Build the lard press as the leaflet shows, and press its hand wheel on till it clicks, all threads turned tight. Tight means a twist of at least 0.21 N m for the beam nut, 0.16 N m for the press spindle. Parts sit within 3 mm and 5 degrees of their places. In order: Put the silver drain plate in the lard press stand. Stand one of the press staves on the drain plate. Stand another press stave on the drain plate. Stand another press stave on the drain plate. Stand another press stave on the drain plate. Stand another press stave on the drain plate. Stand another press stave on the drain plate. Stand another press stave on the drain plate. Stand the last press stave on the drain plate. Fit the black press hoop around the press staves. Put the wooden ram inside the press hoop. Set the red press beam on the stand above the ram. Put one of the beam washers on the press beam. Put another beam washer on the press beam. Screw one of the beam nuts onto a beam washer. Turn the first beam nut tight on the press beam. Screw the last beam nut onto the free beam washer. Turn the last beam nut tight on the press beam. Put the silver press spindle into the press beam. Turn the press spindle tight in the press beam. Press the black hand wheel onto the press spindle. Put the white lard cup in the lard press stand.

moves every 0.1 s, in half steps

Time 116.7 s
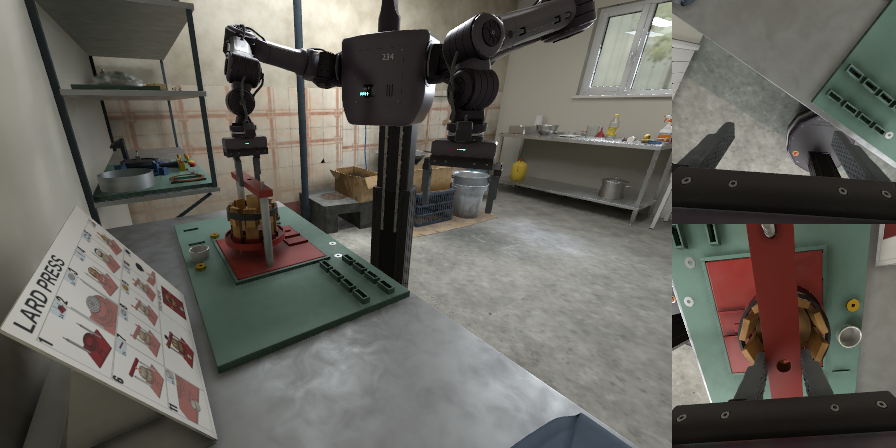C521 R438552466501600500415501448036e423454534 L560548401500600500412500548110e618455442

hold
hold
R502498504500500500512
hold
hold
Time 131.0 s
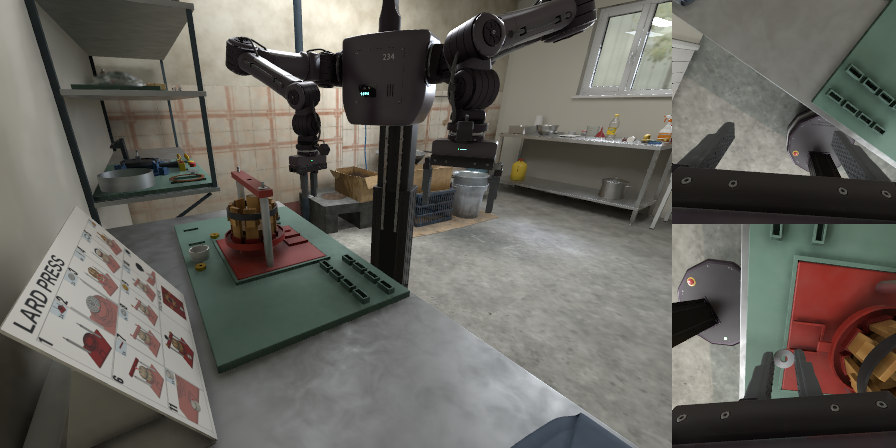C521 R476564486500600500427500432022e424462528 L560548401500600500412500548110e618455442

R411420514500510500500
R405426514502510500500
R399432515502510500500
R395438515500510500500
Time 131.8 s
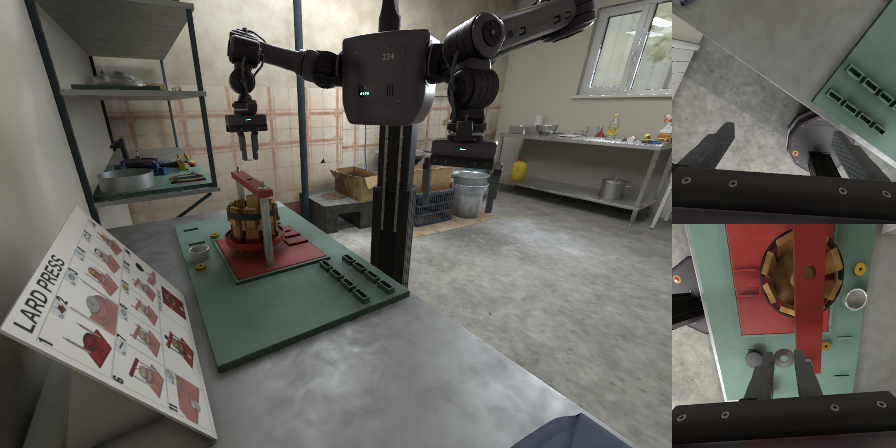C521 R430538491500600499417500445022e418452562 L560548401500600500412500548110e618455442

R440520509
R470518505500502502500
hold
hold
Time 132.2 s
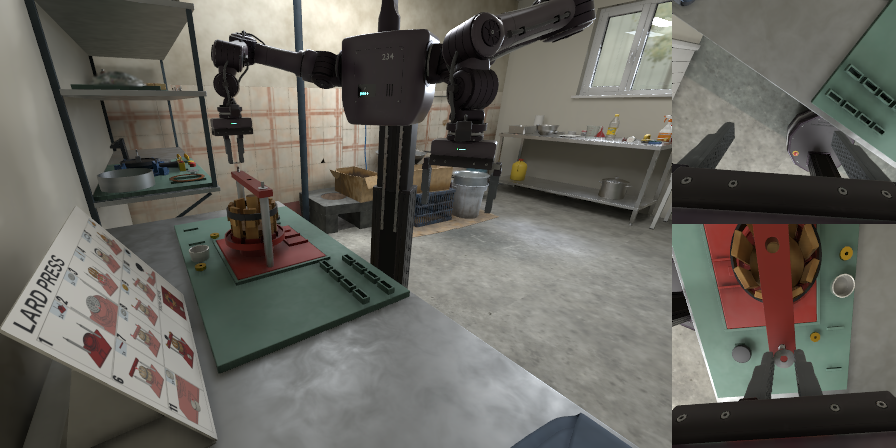C521 R422541491500600500415500447022e417453563 L560548401500600500412500548110e618455442

hold
hold
hold
R502500500
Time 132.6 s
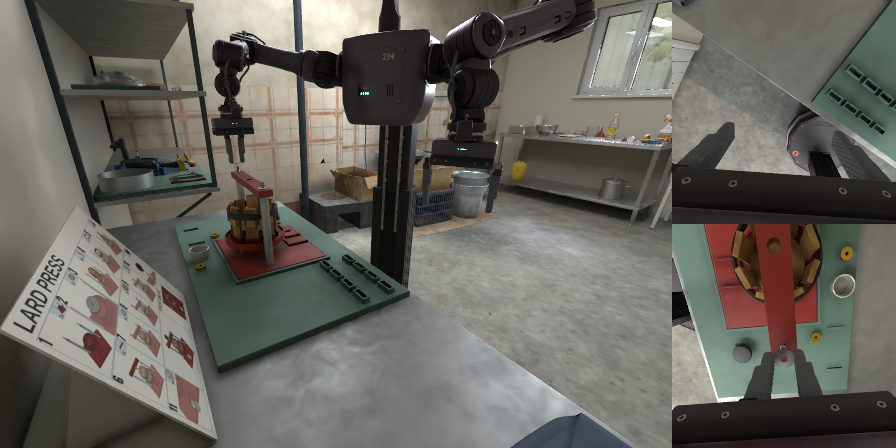C521 R422541491500600500415500447022e417453563 L560548401500600500412500548110e618455442

R504500500
R504498500
hold
hold
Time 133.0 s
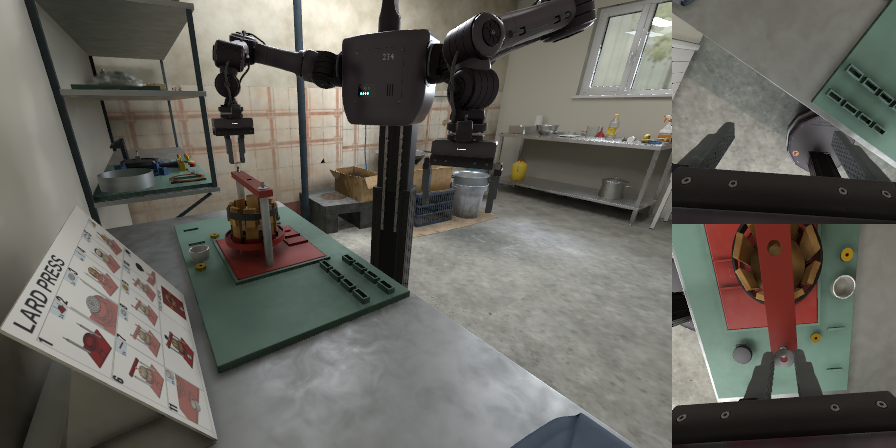C521 R422541491500600500415500447022e417453562 L560548401500600500412500548110e618455442

hold
R500504504
R500508506498500498500
R500508506
R500508504500500500500
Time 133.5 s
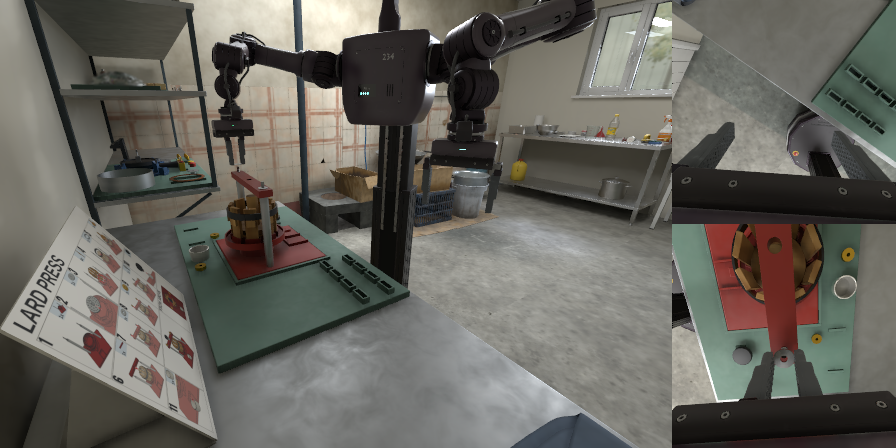C521 R422543491501600499415500447022e417454563 L560548401500600500412500548110e618455442

R500512504
R502516502
R502510502
hold
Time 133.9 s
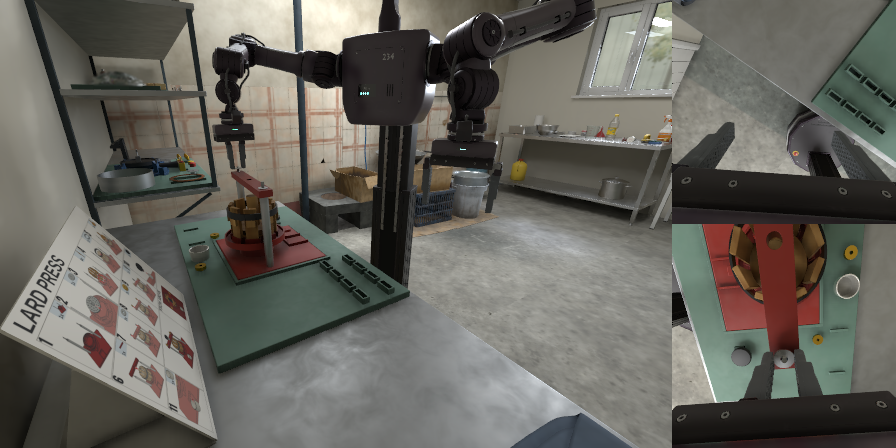C521 R422546492500600500415500447022e417455563 L560548401500600500412500548110e618455442

hold
hold
hold
R502512502
R500522502
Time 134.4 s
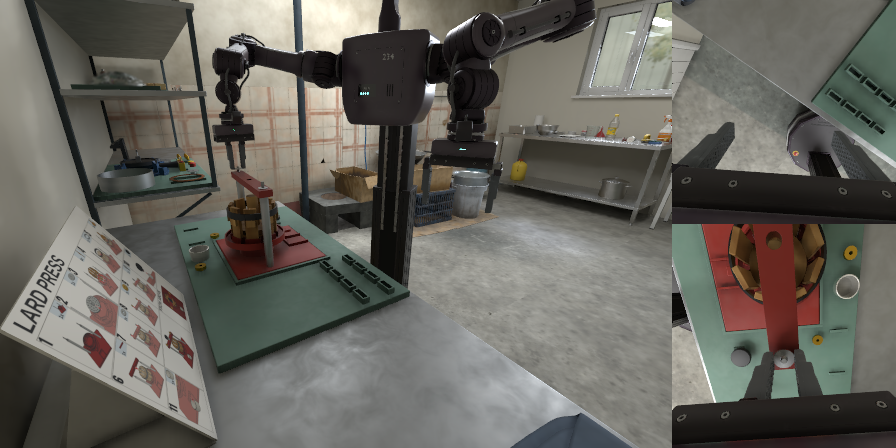C521 R422547492500600500415500447022e417455562 L560548401500600500412500548110e618455442

R500516502
hold
hold
R502502502500500500511
hold
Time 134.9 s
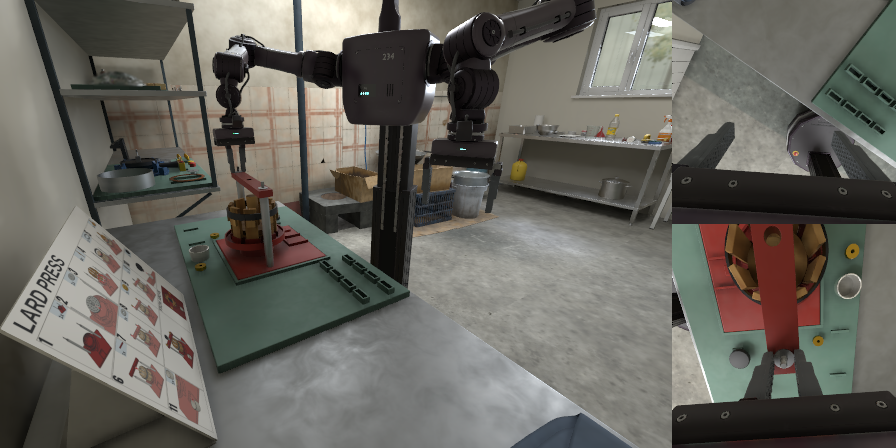C521 R422548492500600500415500447022e417456562 L560548401500600500412500548110e618455442

hold
hold
hold
hold
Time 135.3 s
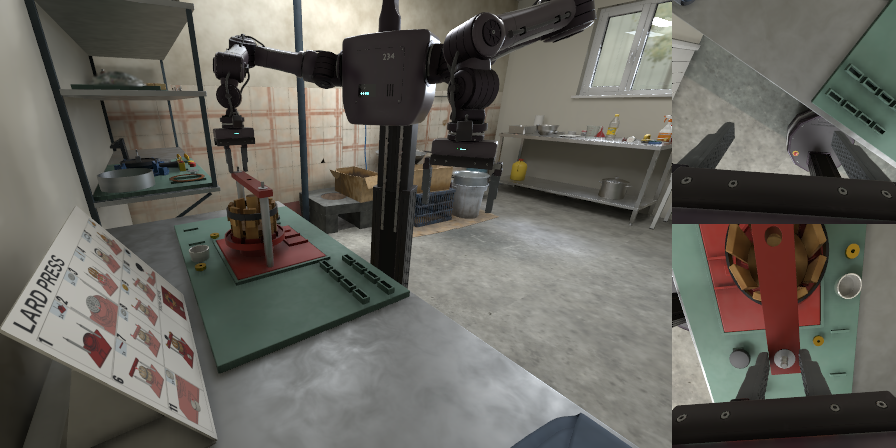C521 R422548492500600500415500447033e417456562 L560548401500600500412500548110e618455442

R496486508500502500508
R489456521500506500500
R470454541500514500492
R439488565500528500500e503512558
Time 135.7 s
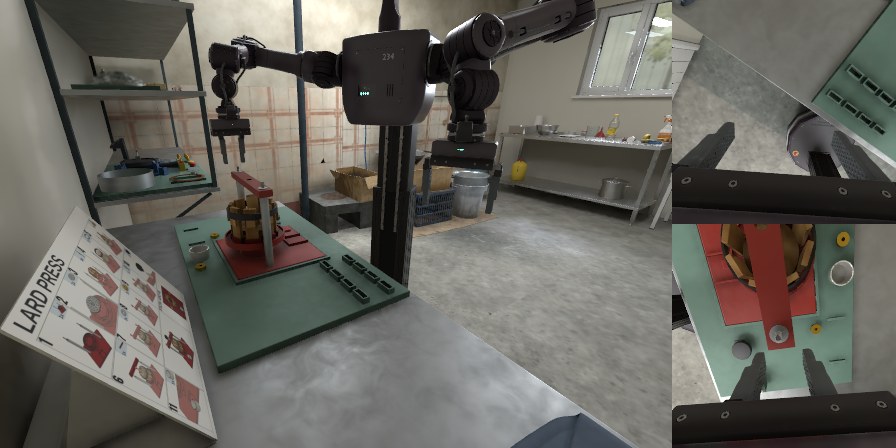C521 R417542497500600500411500455041e417456568 L560548401500600500412500548110e618455442

R418530554500536500500e500520536
R411562518500536500500e495514484
R415584482500530500507e491512444
R432594461500524502500e491528424
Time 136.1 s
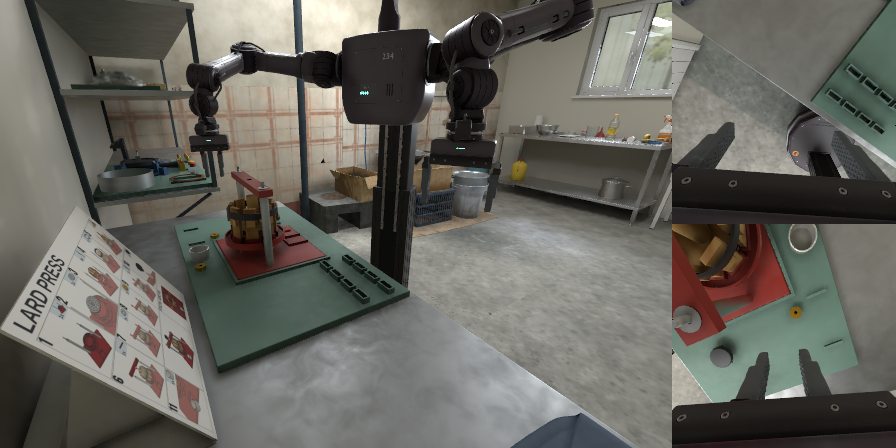C521 R398557500501600500402501479033e416460568 L560548401500600500412500548110e618455442

R456606464500516502500e493548428
R483616481
R500620496498502502500
R504622500
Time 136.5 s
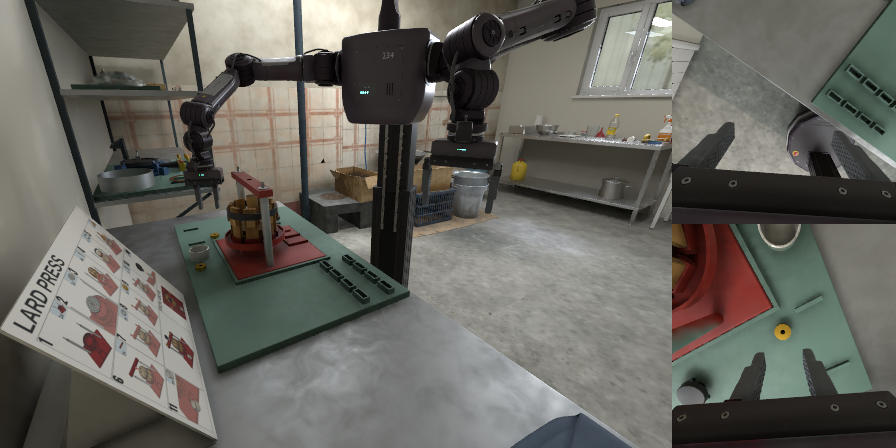C521 R393583496500600500401500485041e415470555 L560548401500600500412500548110e618455442

R504612500
R506592500
R506558498
R504522500
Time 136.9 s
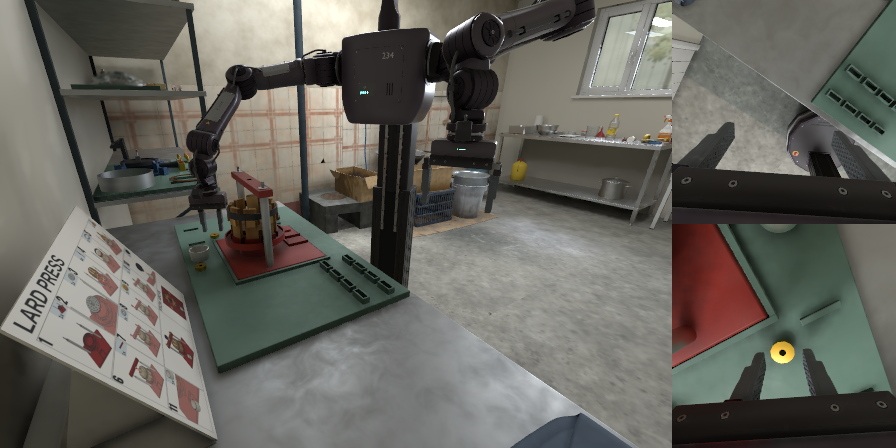C521 R393600495500600500401500484041e417481548 L560548401500600500412500548110e618455442

R504502502
hold
hold
hold
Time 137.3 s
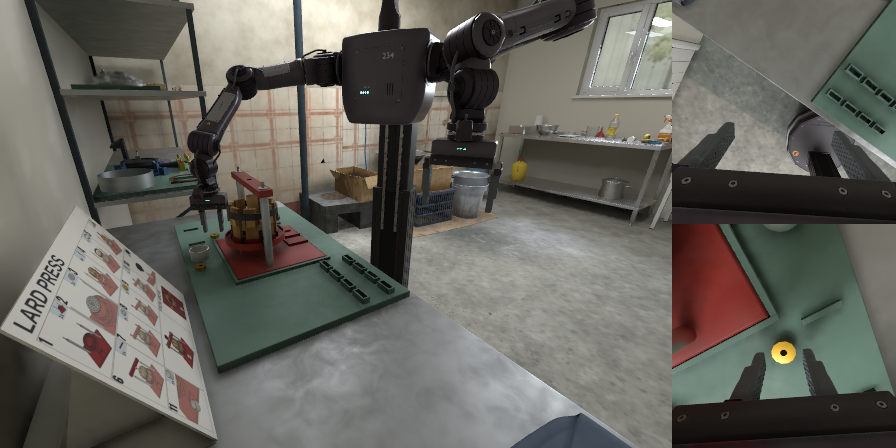C521 R394600496500600500401500484041e417481548 L560548401500600500412500548110e618455442

hold
R502498498
hold
hold
hold
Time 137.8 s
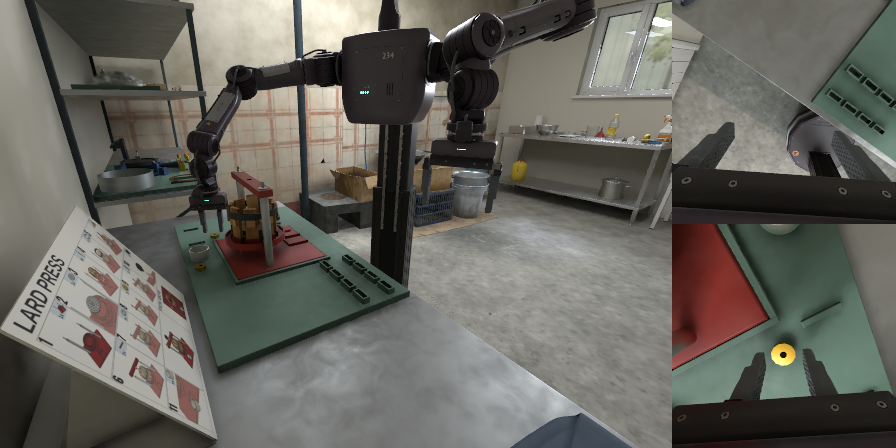C521 R394600495500600500401500484041e418481547 L560548401500600500412500548110e618455442

R502518504
R502538504500500500460
R502528504
hold
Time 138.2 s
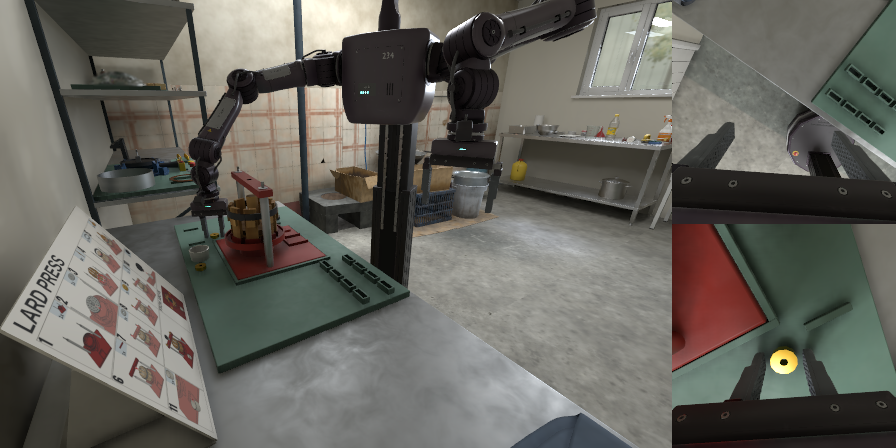C521 R394606495500600500401500484041e419484545 L560548401500600500412500548110e618455442

hold
R502498504
hold
R502492502
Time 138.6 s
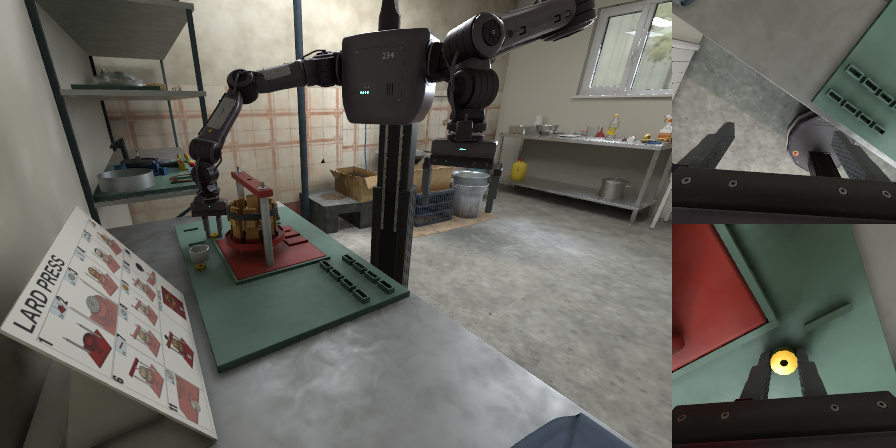C521 R394606496500600500401500484028e419484545 L560548401500600500412500548110e618455442

R502464496500498500500
R501432488500494500500
R503408472500488500500
R504396454502482500500
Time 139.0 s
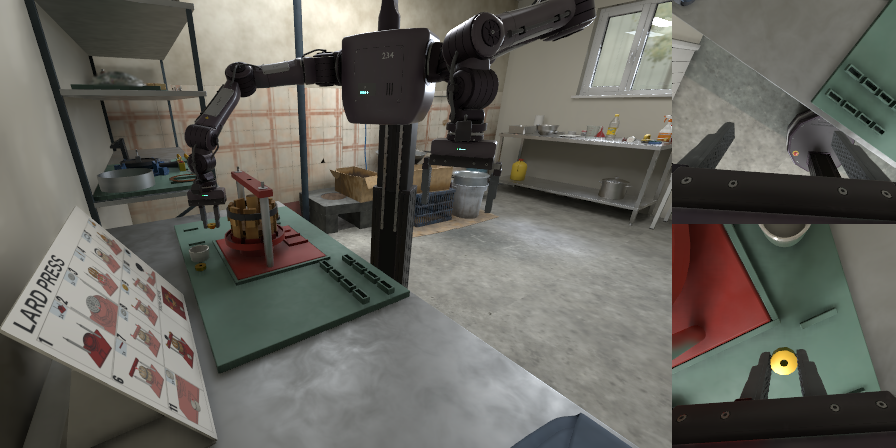C521 R394593492500600499402500479028e417477548 L560548401500600500412500548110e618455442

R507398438502476500500
R513406425500470500500
R518414419500466500500
R524418417500462500500
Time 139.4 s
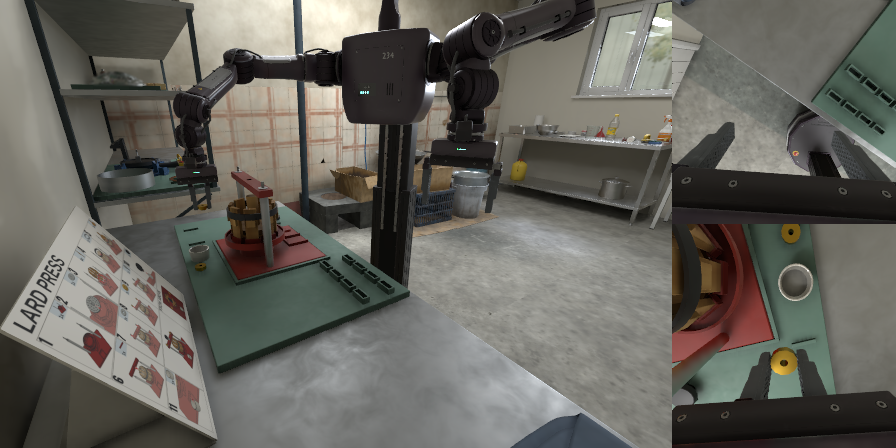C521 R396572476500600500409500458028e419468539 L560548401500600500412500548110e618455442

R534424416500458500500
R544428416500454500500
R556432421500452500500
R567436427500450500500
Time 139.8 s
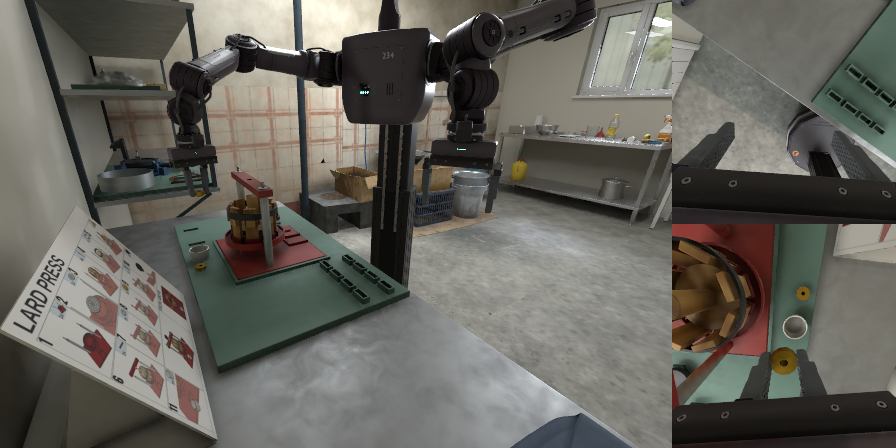C521 R406556457500600500429500429028e426461525 L560548401500600500412500548110e618455442

R579440434500446500500
R590446446500446500500
R600454459500448500500
R607462471500448500500
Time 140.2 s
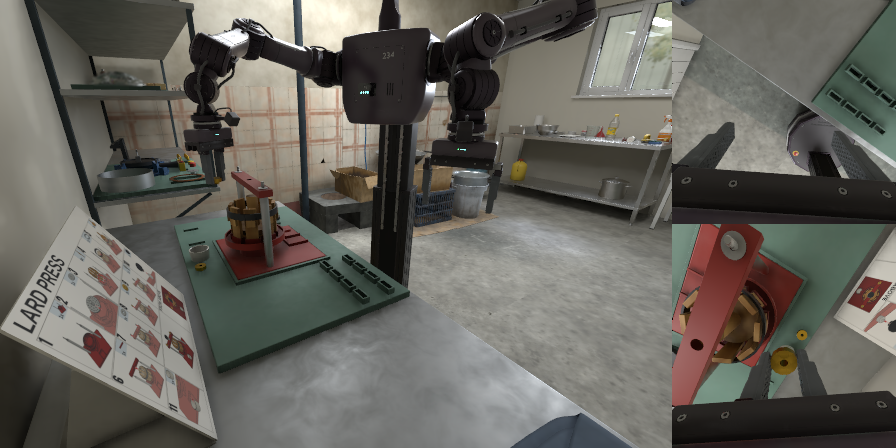C521 R426544444500600500464500407028e434453516 L560548401500600500412500548110e618455442

R611470483500450500500
R610478491500456498500
R592492500500464498500
R566504505500474500500e519492487
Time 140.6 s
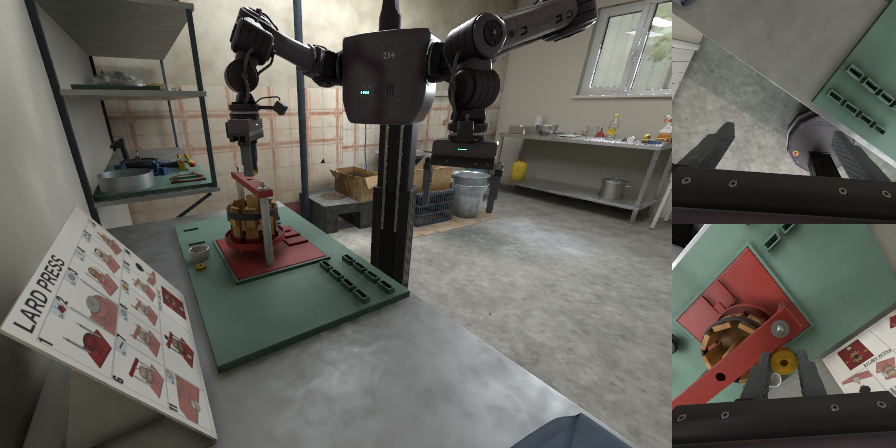C521 R449540441500600500497500400028e439448513 L561548401500600500412500548110e618455442

R534506504500488500500
R510500504
hold
hold
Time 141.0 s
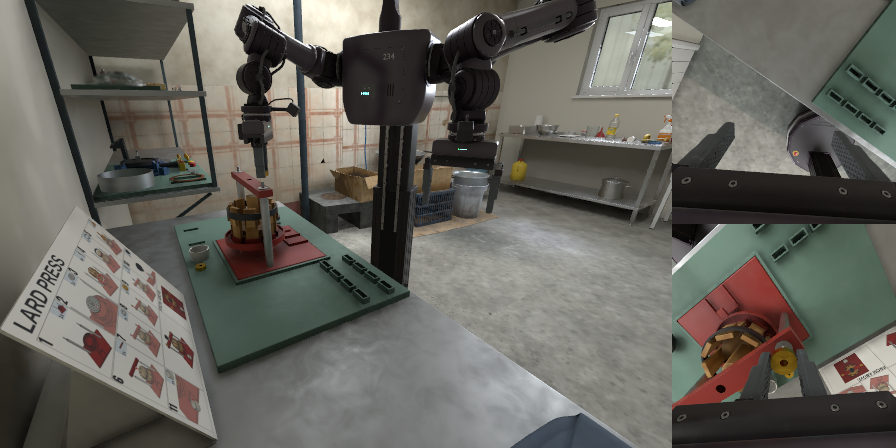C521 R454540441500600500503500400028e440447512 L561548401500600500412500548110e618455442

hold
hold
R498500506
hold
hold
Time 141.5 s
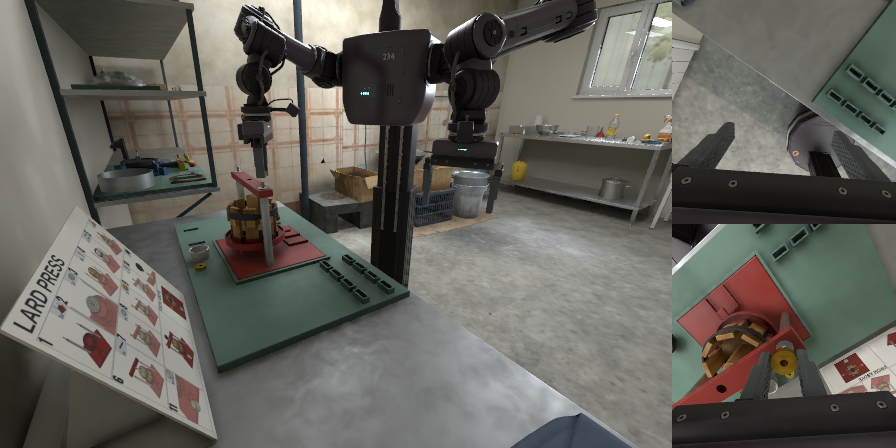C521 R454541442500600500503500400028e440447512 L561548401500600500412500548110e618455442

R498498506
hold
hold
R498506502
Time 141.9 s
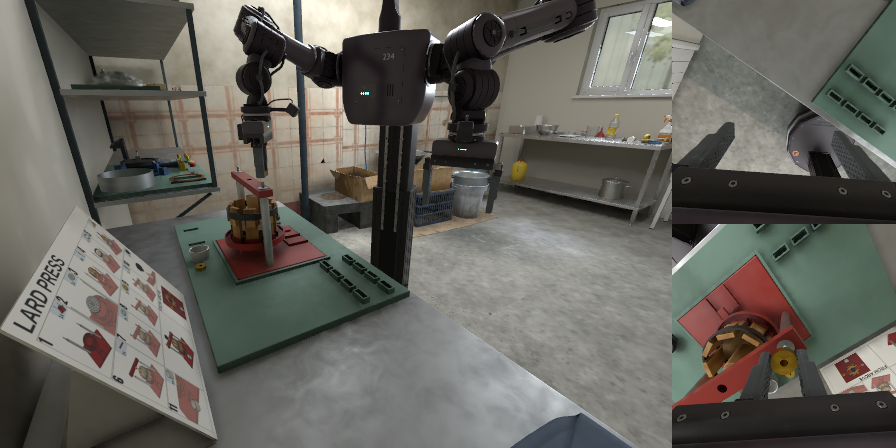C521 R453541442500600500503500400028e440447512 L561548401500600500412500548110e618455442

R498514500
R498520500
R498518502
R500510504
